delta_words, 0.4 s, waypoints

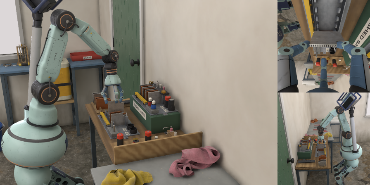R -147 643 1715, 8 96 -27, 98 -13 -17, 68, tips 0 -49 146, 38 23 147, -29 17 145. Base. Camera 782, 0 33 94, 100 1 0

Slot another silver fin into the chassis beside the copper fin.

R right 3 down 16 near 6 tipaway 0 close 16t500507499i493490498m501499500
